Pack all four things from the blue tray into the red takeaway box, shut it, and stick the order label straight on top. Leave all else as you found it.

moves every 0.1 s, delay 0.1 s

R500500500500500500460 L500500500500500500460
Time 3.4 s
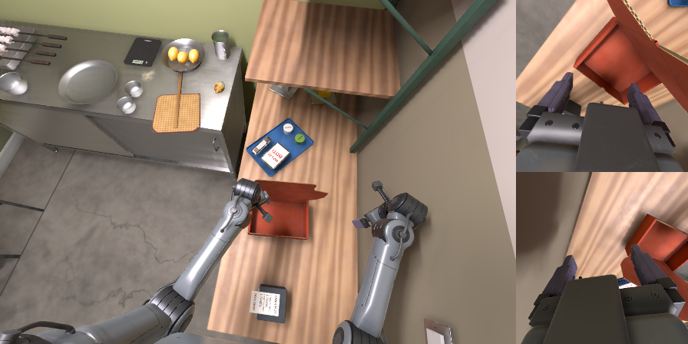C569 R600699281499600507411502454094e558651198 L499715293511599497586492550094e449650216

R498501500501497499460 L497497502502502500460
R494503500503493498460 L493492504505505501460
R490505499504488497460 L487488507508508501463
R488507499505485496460 L484484510511511501500
R487507499506483496463 L483482510513512502500
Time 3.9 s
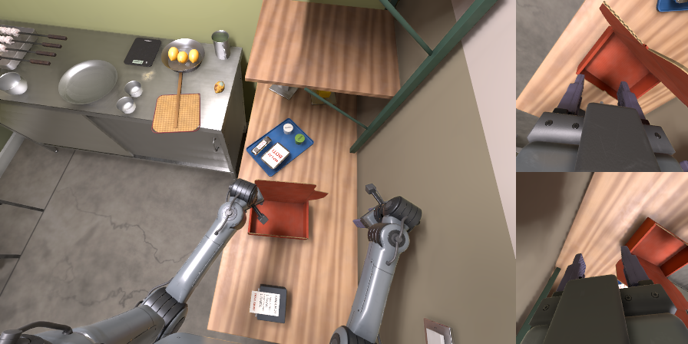C569 R597700281501599511419508442055e555651195 L495711295510599505591489541054e444651215

R486507499506483496500 L482482510513512502500
R486508499506483496500 L482482511513512502500
R487507500506483496500 L483481511512512502500
R487507499506483496500 L483481510512512501500
R487507499507483496500 L484481511513512501500
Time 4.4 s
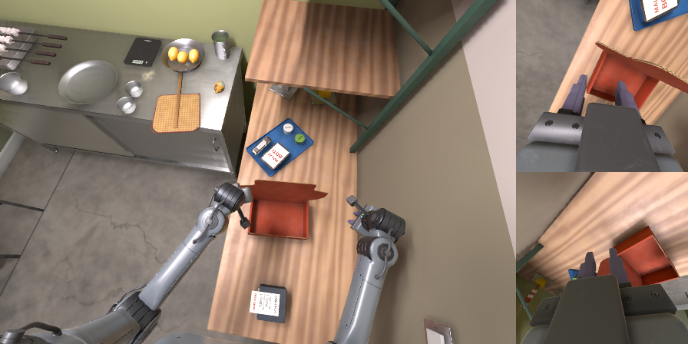C569 R589704281503597524443521421026e547650188 L485701301510596527598486516050e429651213

R486507499507483496500 L483481510513512502500
R485507499506483495500e492497486 L483480511513512502500
R486507499506483495500e501498484 L484481510512512501500
R487507498506483496500e501498486 L484481509512512501500
R486507499506483496500 L484480510513512502500
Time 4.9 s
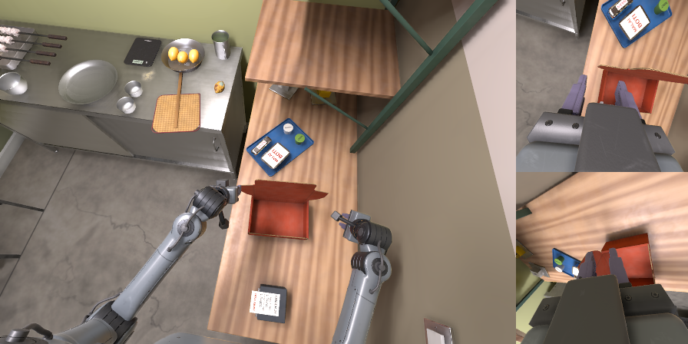C569 R582708280502593536473535410026e541648181 L476690307516587546599488489050e416648208

R484507500506483496500 L483480511513512502500
R485507499506483496500 L484480510513512502500e478491493
R486506499506483496500 L485481509513512501500e476490495
R485507498506483496500 L486483509511510501500
R485507499507482496500 L490487506508508501500
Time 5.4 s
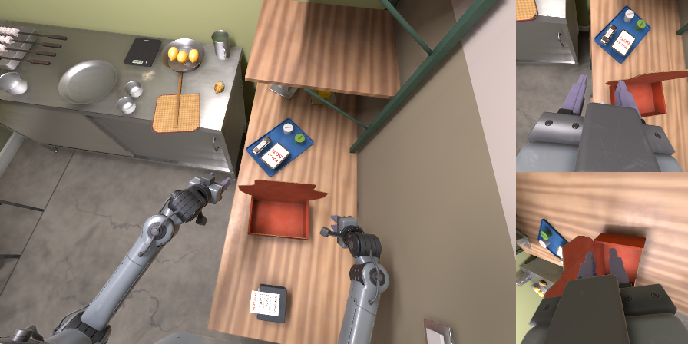C569 R573712280496589546506546411026e542647174 L467679312526574562594497465050e404644204

R486507498506482496500 L494491504505505501500
R485506499506483496500
R485506499506483496500
R485507498506483496500
R485507498506483496500
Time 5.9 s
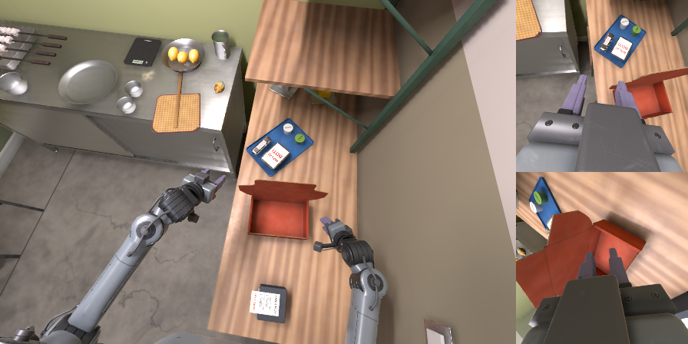C569 R565715279486584553538554425026e547646169 L465676313529571564591500459050e399642203

R484507498506483496500
R485507498506483496500
R485507498506483496500
R485507497506483496500
R485506497506483496500
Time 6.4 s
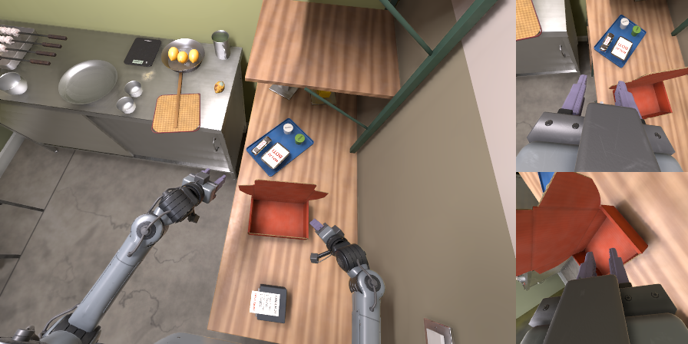C569 R557719278474579556564557448026e554646166 L465676313529571564591500459050e399642203

R485507498506483496500
R485507499507483496500
R485507498507482496500
R485507497506482496500
R485507498506483496500
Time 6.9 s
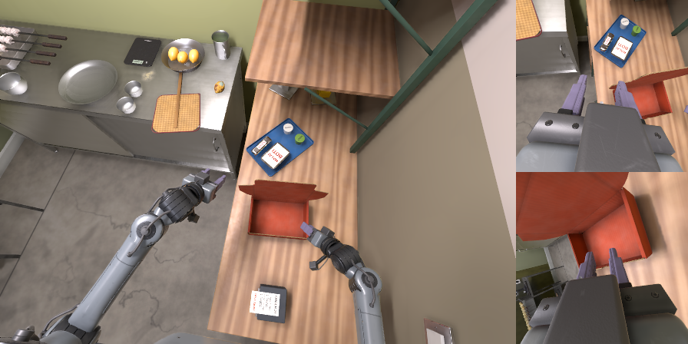C569 R548723276462574555581556480026e562646167 L465676313529571564591500459050e399642203

R485507498506483496500
R489505498504488497500
R496502499502495498500
hold
R499500500
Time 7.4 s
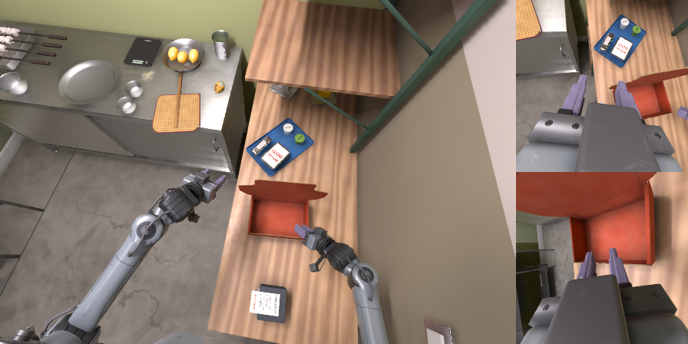C569 R543726275455573552586552502026e567647170 L465676313529571564591500459050e399642203

hold
R496502500501495499500
R490505499504488497500
R486507498506484496500
R485508497506483496500
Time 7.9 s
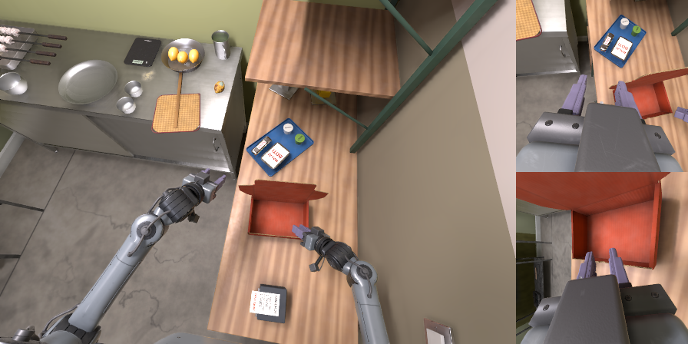C569 R540727275451572549586549514026e569647171 L465676313529571564591500459050e399642203

R486508498506483496500
R486508499506483496500
R485508498506483496500
R486509497506483495500
R486509498506483495500
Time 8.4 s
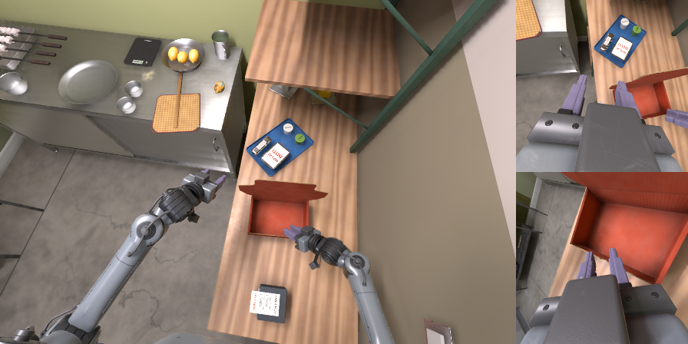C569 R532732274442571540580538547026e575648179 L465676313529571564591500459050e399642203

R486508498506483496500
R486508498505483496500 L500500500
R486509498505482496500
R486508498506482496500
R487508498506483496500
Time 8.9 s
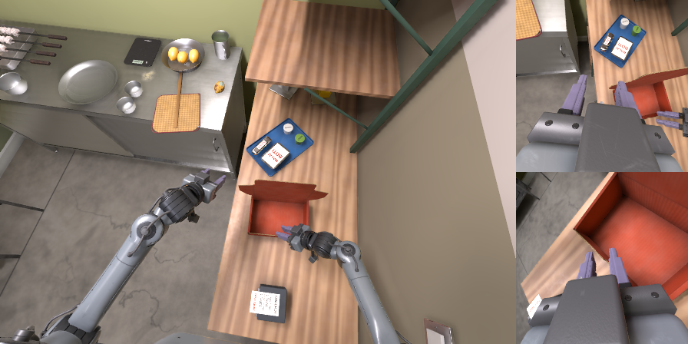C569 R524737273437572528562526574026e578648189 L465676313528571564591500459050e399642203

R487509497506483495500
R486509499506483495500
R486509499506483496500
R487508498506483496500
R487508497506483496500
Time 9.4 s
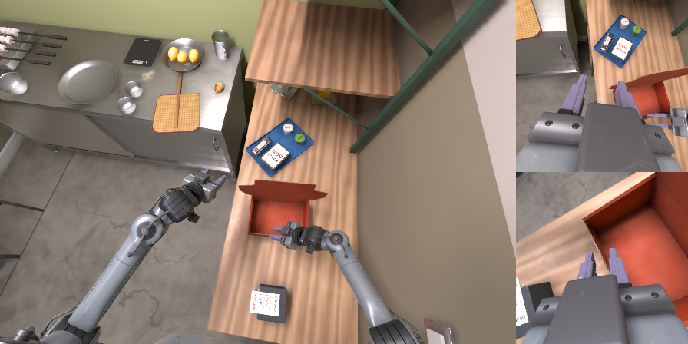C569 R516742272436575515536511593026e578648200 L465676313528571564591500459050e399642203

R487509498506483496500
R489508499505485496500
R492506499504488496500
R495504499503493498500
hold
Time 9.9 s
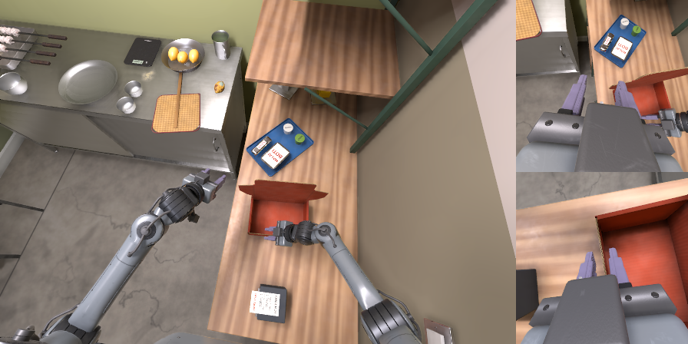C569 R510746271439579506509500600026e576648210 L465676313529571564591500459050e399642203

R500500500
hold
hold
R500506500
R501516499500500500474
R500522499
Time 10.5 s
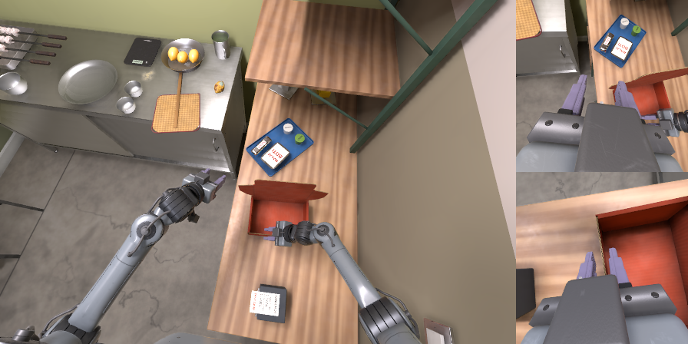C569 R510748271438579506509500600026e575648211 L465676313529571564591500459050e399642203

R500521500
R500514501
R500506500
hold
hold
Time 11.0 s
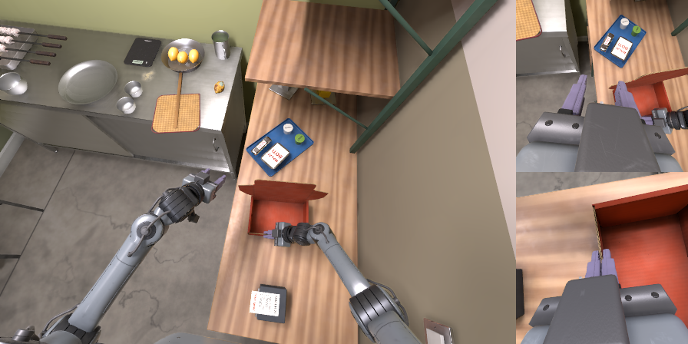C569 R510755271438578506509499600006e570647218 L465676313529571564591500459050e399642203

R507503502499504499500
R513503506499509499500
R514503510500513500500
R510503511500517500500
R506503512500519500500
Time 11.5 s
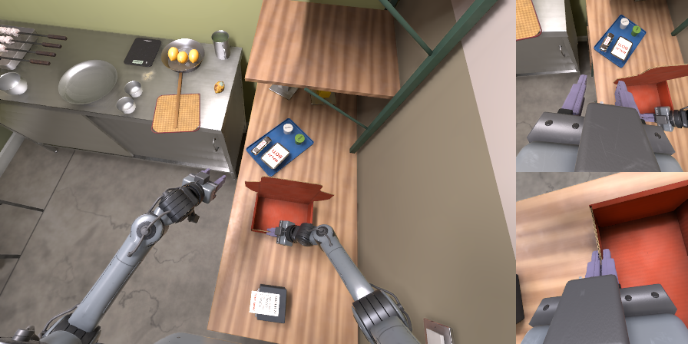C569 R514755275440579514523500597006e571647215 L465676313529571564591500459050e399642203

R506503513500519500500
R507503515500519500500
R507503515500519500500
R508503515500519500500
R509503515500520500500
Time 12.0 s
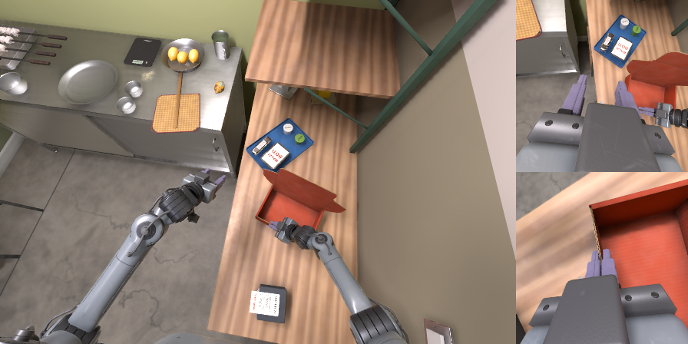C569 R517755283448579533554500584006e569649207 L465676313529571564591500459050e399642203

R510503516500520500500
R512503516500519500500
R513503517500519500500
R513503516500520500500
R514503516500520500500
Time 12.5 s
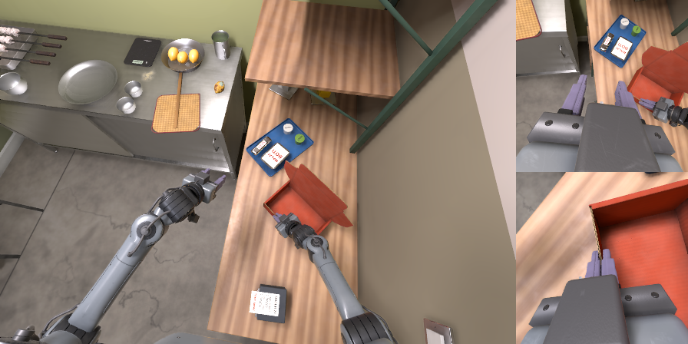C569 R523755293462579549579500561006e563650203 L465676313529571564591500459050e399642203

R516503517500519500500
R518503517500519499500
R519503517500519499500
R519503516500519500500
R519503515500519500500
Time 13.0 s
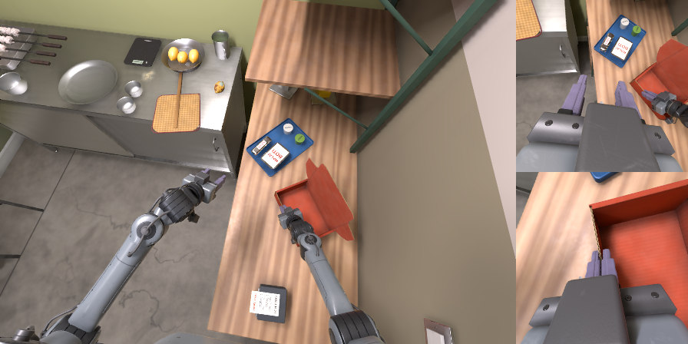C569 R531755302481579559595500531006e556650205 L465676313529571564591500459050e399642203

R517503511500516500500
R513503508500511499522
R509503504500507499500
hold
hold
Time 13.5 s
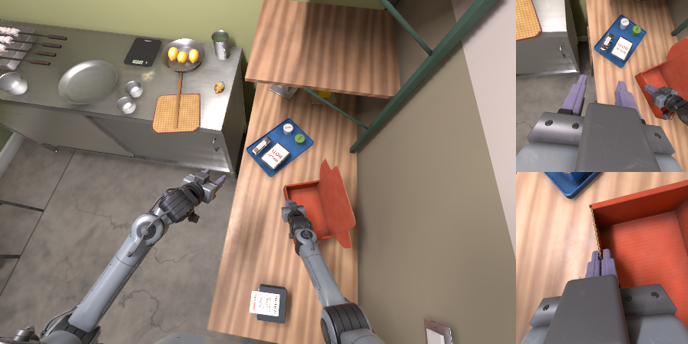C569 R538755308493579561599500511010e552650209 L465676313529571564591500459050e399642203

hold
R500499501500500500500
hold
hold
R501489500
R501476499
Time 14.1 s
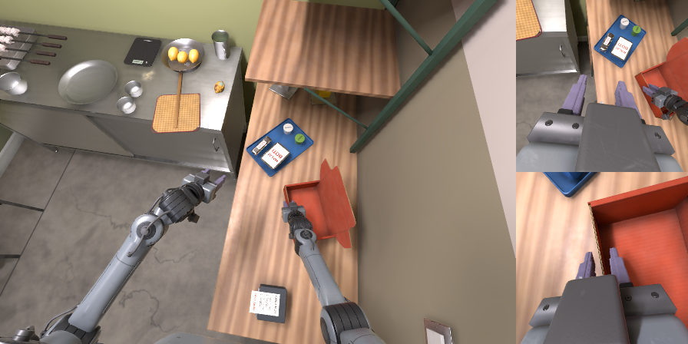C569 R538756307493579561599500511028e551649209 L465676313529571564591500459050e399642203

R501469493e499503466
R502465487
R504467476
R506471467
R506474462
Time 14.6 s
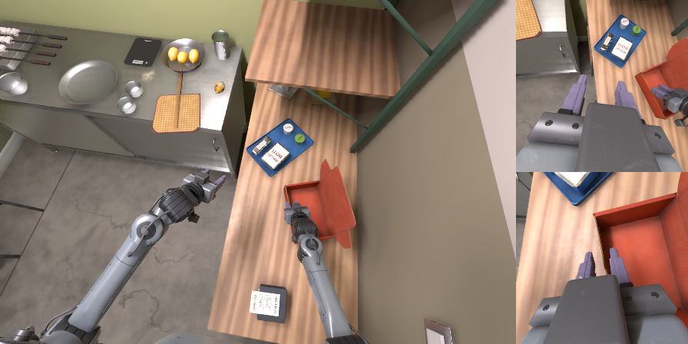C569 R539739302494579561599500511028e552651190 L465676313529571564591500459050e399642203

R507474462
R507474463
R507476464
R505480471
R503486479
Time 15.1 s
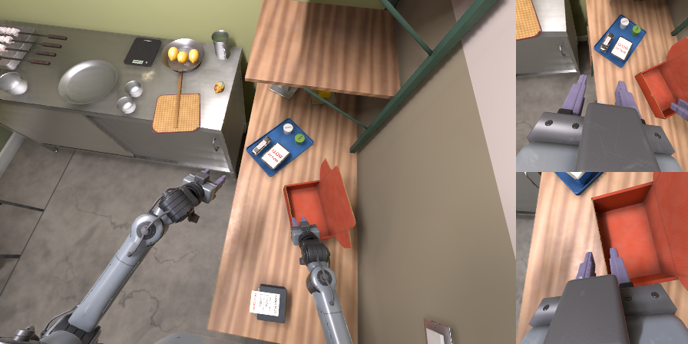C569 R543725281493579561599500511028e556646165 L465676313529571564591500459050e399642203

R501493490
hold
hold
R500500500
hold
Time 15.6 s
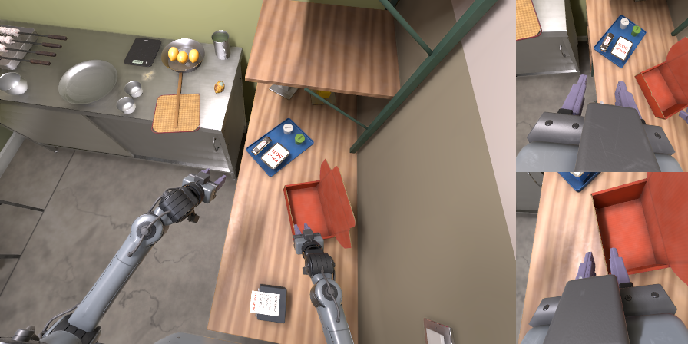C569 R543721275493579561599500511028e557643159 L465676313529571564591500459050e399642203

B501501499
B503506496
B507512492
B511519488
B514525485
B517530481
